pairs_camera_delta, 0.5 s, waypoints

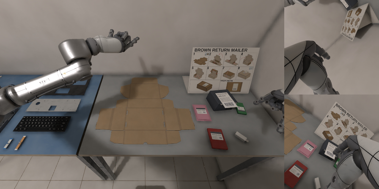R 457 74 475, 0 68 73, 0 -73 68, 72, tips 9 -10 133, 17 110 135, 6 47 81, -11 44 72. L -81 -263 583, 32 -74 59, -95 -28 16, 74, tips 9 10 133, 17 -112 134, 6 -47 80, -11 -43 71. Base. Head 0 47. Camera 659, 0 -68 -73

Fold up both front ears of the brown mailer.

R: position x=+0 y=+0 z=+0 rotation rx=+0.0 ry=+0.1 rz=-0.1 grip=+1 thumb thumb_x=+0 thumb_y=+0 thumb_z=+0 index index_x=+0 index_y=+2 index_z=+0 middle middle_x=+0 middle_y=+0 middle_z=+1 ring ring_x=+0 ring_y=+0 ring_z=+0 | L: position x=-63 y=+193 z=+52 rotation rx=-53.1 ry=-3.9 rz=-7.0 grip=-1 thumb thumb_x=+0 thumb_y=+0 thumb_z=+0 index index_x=+0 index_y=+0 index_z=+1 middle middle_x=+0 middle_y=+1 middle_z=+1 ring ring_x=+0 ring_y=+0 ring_z=+0 | base forward=+0 left=+0 turn_left=+0.0
